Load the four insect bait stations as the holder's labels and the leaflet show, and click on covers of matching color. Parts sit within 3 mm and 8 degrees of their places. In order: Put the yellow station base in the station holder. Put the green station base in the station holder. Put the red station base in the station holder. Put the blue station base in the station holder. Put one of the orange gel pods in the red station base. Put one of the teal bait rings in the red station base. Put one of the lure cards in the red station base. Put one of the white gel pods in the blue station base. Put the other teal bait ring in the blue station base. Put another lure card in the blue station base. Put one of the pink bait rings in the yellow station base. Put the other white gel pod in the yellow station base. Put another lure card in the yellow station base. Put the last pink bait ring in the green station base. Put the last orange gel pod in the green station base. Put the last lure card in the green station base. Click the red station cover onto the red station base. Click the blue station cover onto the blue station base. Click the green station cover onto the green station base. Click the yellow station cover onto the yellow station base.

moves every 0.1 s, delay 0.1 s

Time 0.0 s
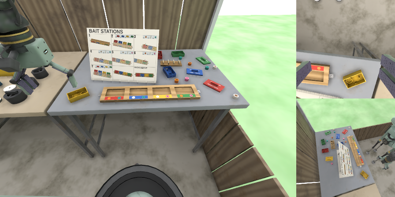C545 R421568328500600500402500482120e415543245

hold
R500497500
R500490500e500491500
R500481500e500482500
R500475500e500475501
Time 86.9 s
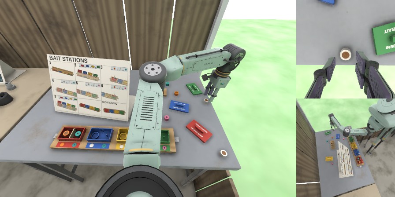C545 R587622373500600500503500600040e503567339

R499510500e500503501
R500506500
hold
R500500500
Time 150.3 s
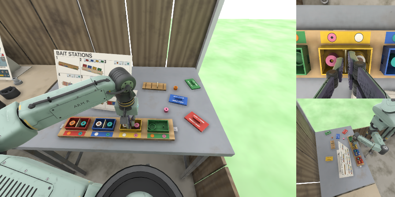C545 R479622329500600500400500503008e410564270

R503477501500502500531
R514470509500510500500
R528471517500520500500
R541479525500528500500
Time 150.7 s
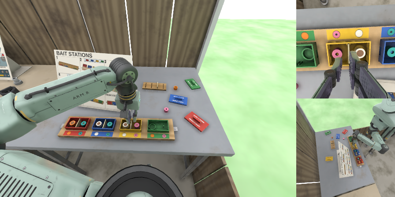C545 R482613331500600500401500512018e412559272

R548489528500532500500e527495560
R551496530500534500500e532498561
R552500530500535500500e536501558
R550503529501534500500
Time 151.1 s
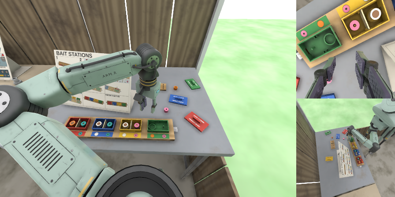C545 R502609342500600500416500555039e422557295

R548506528501532500500
R539510524501525500500
R531515519500519499500
R518517511501512499500e513509514
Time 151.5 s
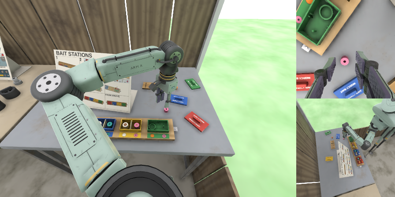C545 R520611353499600500445500584039e437560315

R507516505501506499500
R501510501501502500500
hold
hold
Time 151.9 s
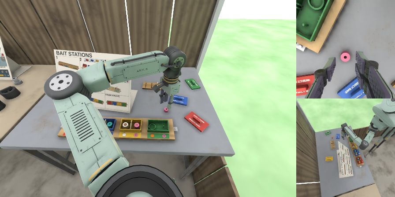C545 R523616355500600500452500588039e441563319

hold
R499508500
R500516499
R500520499
R500519500
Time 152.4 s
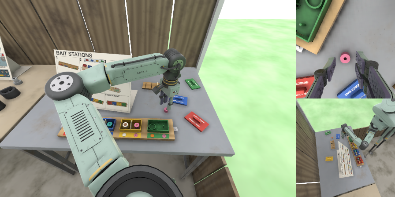C545 R523620355500600500452500588039e440565319

R500515500
R500511500
R500505500
hold
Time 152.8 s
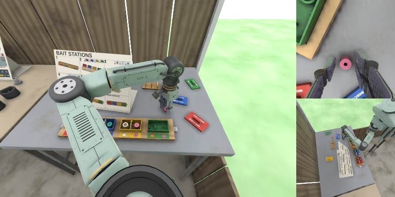C545 R523626355500600500452500588039e440568320

hold
R500500500500501500480
Re499497499
hold
hold
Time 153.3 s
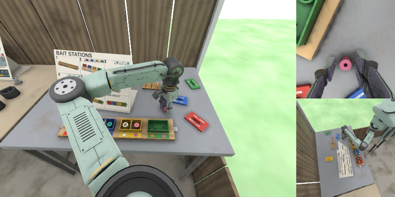C545 R523626355500600500453500588038e440568320

hold
hold
hold
hold
R500487500
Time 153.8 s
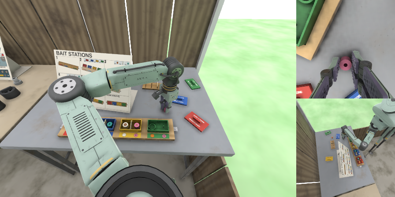C545 R523627355500600500453500588023e440568320

R500473498500502500500
R497459487500510500500
R493456473500520500500e490483487
R489469457500526500500e482489481
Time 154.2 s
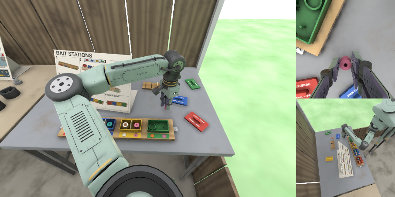C545 R523617353500600500458500591023e439564319

R486487446499528500500e478500479
R487505449499524501500e479509482
R490514459499519501500
R494519475499512500500
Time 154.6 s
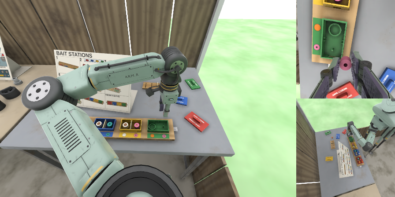C545 R518610334500600501492499600023e432563311

R497518489
R499512498499501500500
R500505500
hold
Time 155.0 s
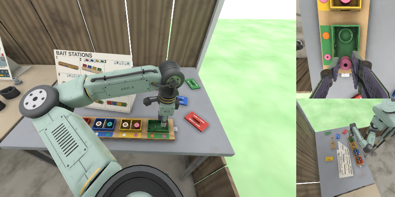C545 R516616328500600500503500600023e429568309

hold
R500501500
R501503500
R501505500
R500506500
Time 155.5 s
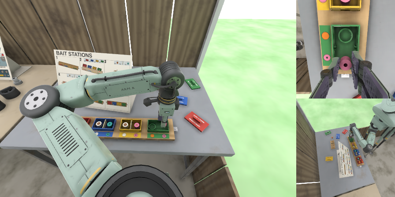C545 R516617328500600501503499600023e429568309

R500506500
R500505500
R500506500
R500506500
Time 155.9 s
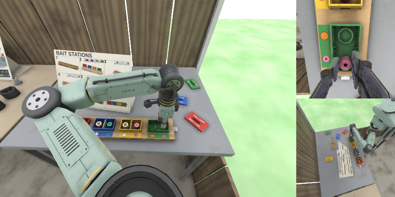C545 R517619328500600500503500600023e429569309

R500506500
R500505500
R500503500500500500510
R500501500500500500503
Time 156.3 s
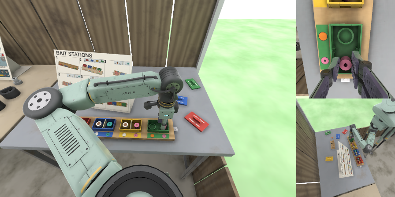C545 R516622328500600500503500600023e428571309

hold
hold
hold
hold
R500488500
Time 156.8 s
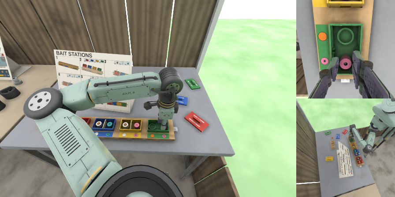C545 R517622328500600500503500600026e429571309

R501477503499500500514e504486501
R507470517e511481508
R514472534
R520480548
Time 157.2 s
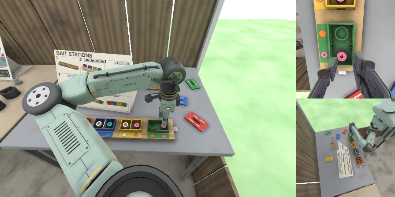C545 R517614330500600500503500600031e430567310

R523489555
R523497556e533496526
R524499559e535496525
R524500559e537498524
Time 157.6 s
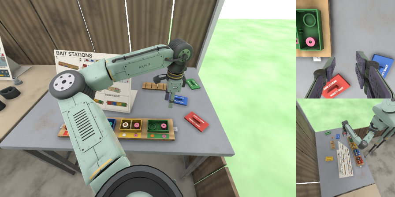C545 R527608354500600498503502600040e443564321

R523501558e537500522
R524501558e540501521
R524502558502500500500e544501520
R523504557e547503519
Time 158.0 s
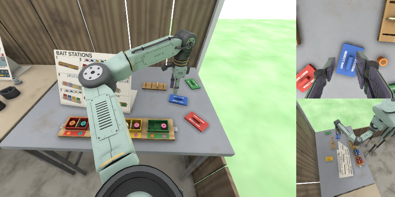C545 R537608377500600498503502600040e459563331

R522507555e548503516
R518511547
R515514538
R509517523
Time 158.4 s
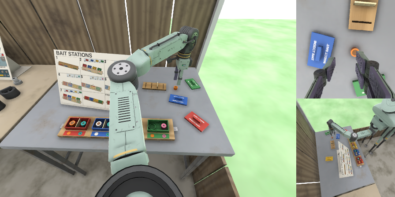C545 R545611398500600498503502600040e478565337

R504517510
R501511503
hold
R500501500
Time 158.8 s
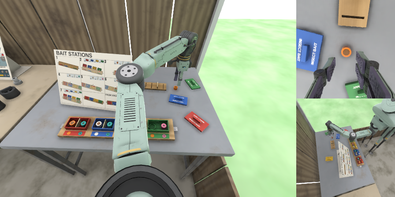C545 R547616402500600499503501600040e484568339

hold
R499502500
R499508501
R500515501
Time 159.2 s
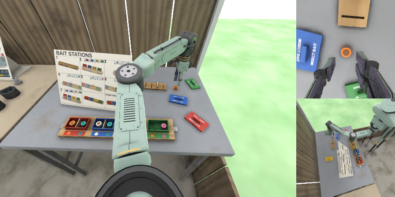C545 R547617402500600500503500600040e484568339

R500519501
R500518500e497506500
R500515500
R500510500
